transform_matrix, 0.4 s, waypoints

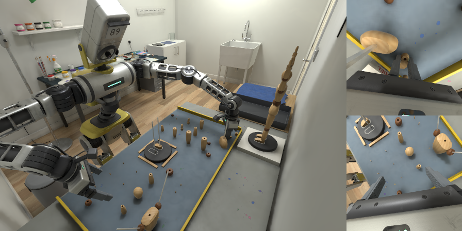R 383 -311 142, 17 47 -87, 94 -34 0, 110. L 602 308 23, 0 0 -100, -59 80 0, 20. Base. Camera 785 -452 643, -49 67 -55, 81 58 -2
right matrix: 0.296 0.940 0.171 0.383 0.815 -0.342 0.468 -0.311 0.498 0.000 -0.867 0.142; gripper: 0.110
left matrix: -0.805 -0.593 -0.003 0.602 -0.593 0.805 -0.002 0.308 0.004 0.000 -1.000 0.023; gripper: 0.020
base: 0.000 0.000 0.000

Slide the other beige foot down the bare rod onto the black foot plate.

right matrix: 0.292 0.942 0.164 0.383 0.816 -0.335 0.470 -0.311 0.498 -0.004 -0.867 0.143
left matrix: -0.680 -0.733 0.000 0.562 -0.733 0.680 0.000 0.303 0.000 0.000 -1.000 0.050; gripper: 0.000
